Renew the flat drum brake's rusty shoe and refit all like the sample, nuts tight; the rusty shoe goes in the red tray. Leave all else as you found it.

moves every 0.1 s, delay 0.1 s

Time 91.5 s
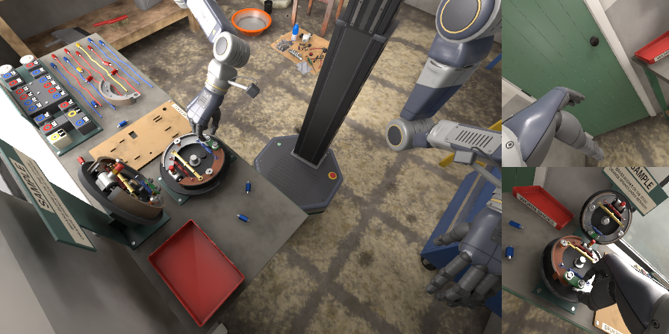C562 R473641351497600497430496428009t514531624i515567626m507544574r490541566l478540559e454585440 L593619262483596476556529577096t515512623i521394624m504394625r487393622l472396602e614630348

R493499490
R487499496
R486499504
R487499510e500493514
R492500515e501493515
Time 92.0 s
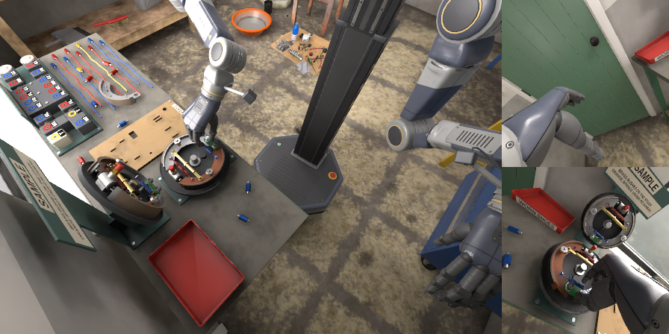C562 R471641347498600497431497428010t519528625i515562625m507544574r490541566l478540559e453585438 L593619262483596476556530577096t515512623i521394624m504394625r487393622l472396602e614630348

R497500516t493506499e502496515
R505500512t494507499e502500509
R513500506t499502500e501503500
R516499498
R513499492t502499500
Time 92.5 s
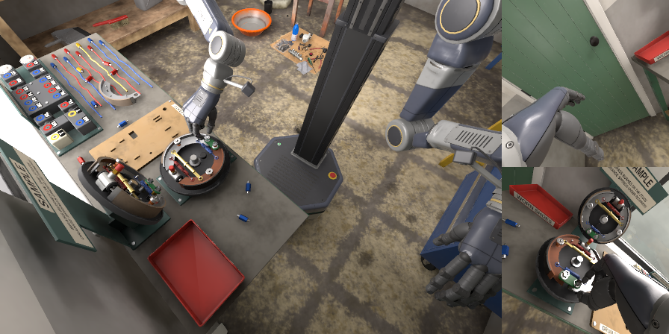C562 R471641353497600497431496428006t513532624i515563625m507544574r490541566l478540559e454584443 L593619262483596476556529577096t515512623i521394624m504394625r487393622l472396602e614630348

R509500487t501499500
R502500486
R493499490
R487499496
R486499504
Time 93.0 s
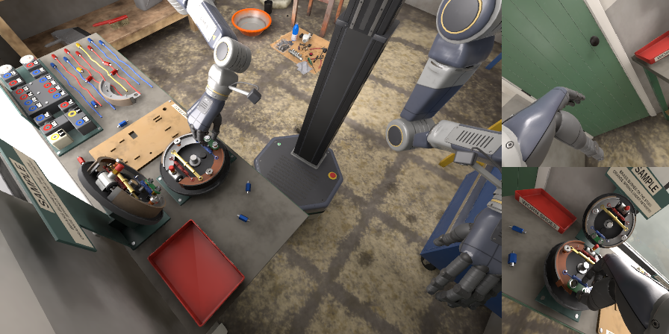C562 R473641347497600498431496428007t515531624i515563625m507544574r490541566l478540559e453586436 L593619261483596476556529577096t515512623i521394624m504394625r487393622l472396602e614630348

R487499510
R492500515e501493516
R496500516t493506499
R499500510t495507498
Rt499502499
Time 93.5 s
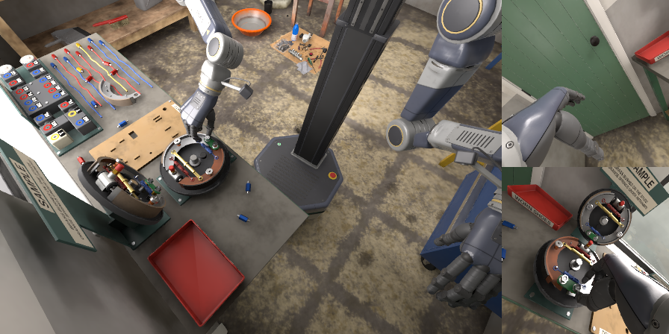C562 R469641352497600497431496428009t515530625i515562625m507544574r490541566l478540559e454583443 L593619262483596476556530577096t515512623i521394624m504394625r487393622l472396602e614630348

Rt501500500
hold
hold
Rt500499500
R504499502
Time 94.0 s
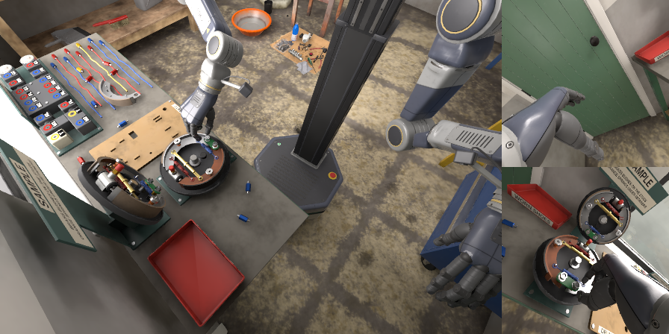C562 R469641352497600497431496428007t515531624i515562625m507544574r490541566l478540559e454583444 L593619262483596476556529577096t515512623i521394624m504394625r487393622l472396602e614630348

R510499504
R514500501
R514500495
R511499488i500499500
R506499485i501495499
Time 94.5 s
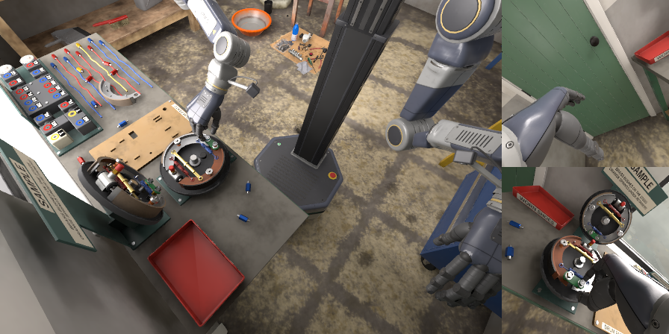C562 R473641351497600497430496428010t515531624i515567626m507544574r490541566l478540559e454585442 L593619262483596476556529577096t515512623i521394624m504394625r487393622l472396602e614630348

R497500488
R490499493e497495496
R486499500i499500500e497492504
R487499507i500501500
R489499512t498503500
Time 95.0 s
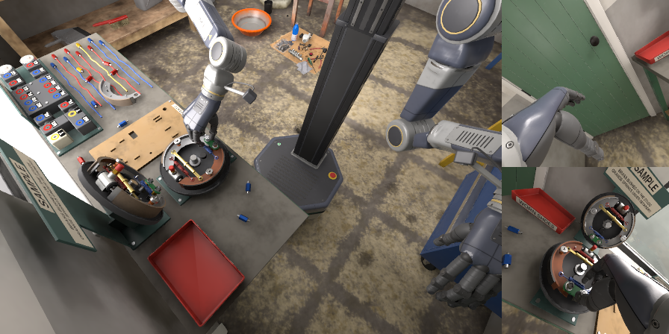C562 R471641347498600497431497428011t519527625i515562625m507544574r490541566l478540559e453585437 L593619262483596476556529578096t515512623i521394624m504394625r487393622l472396602e614630348

R494500516t495505499
R501500514t495508499
R510500509
R515499502t500501500
R515499495t501499500
